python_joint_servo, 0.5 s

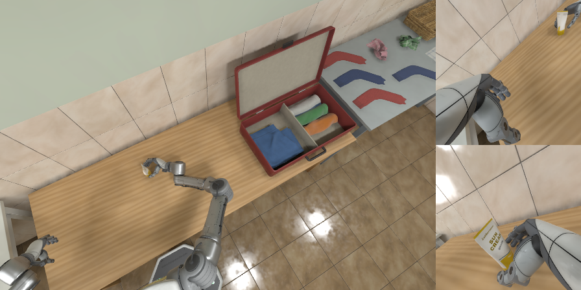R joints 49 50 -81 79 42 9 98, 726 -146 54, 0 86 -50, 100 0 0, 63, tips 12 11 134, 25 91 135, 6 91 136, -11 92 132. L joints 80 102 -96 140 64 -50 58, 482 377 232, -20 3 -98, -97 14 21, 74, tips 11 -6 134, 24 -96 135, 7 -96 135, -11 -96 131. Torso joints 744. Base. Camera 141 -330 1459, 35 -19 -92, -46 -89 1
right.servo_j([0.853, 0.865, -1.414, 1.386, 0.725, 0.160, 1.703])
right.gripper.move(0.063)
right.move_thumb(0.012, 0.011, 0.134)
right.move_index(0.025, 0.091, 0.135)
right.move_middle(0.006, 0.091, 0.136)
right.move_ring(-0.011, 0.092, 0.132)
left.servo_j([1.392, 1.773, -1.672, 2.441, 1.116, -0.881, 1.013])
left.gripper.move(0.074)
left.move_thumb(0.011, -0.006, 0.134)
left.move_index(0.024, -0.096, 0.135)
left.move_middle(0.007, -0.096, 0.135)
left.move_ring(-0.011, -0.096, 0.131)
torso.move(0.744)
base.move(0.000, 0.000, 0.000)

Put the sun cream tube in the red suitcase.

right.servo_j([0.850, 0.859, -1.411, 1.381, 0.725, 0.158, 1.699])
right.move_thumb(0.013, 0.011, 0.134)
right.move_middle(0.007, 0.091, 0.136)
right.move_ring(-0.011, 0.091, 0.132)
left.move_index(0.025, -0.096, 0.135)
left.move_ring(-0.011, -0.097, 0.132)
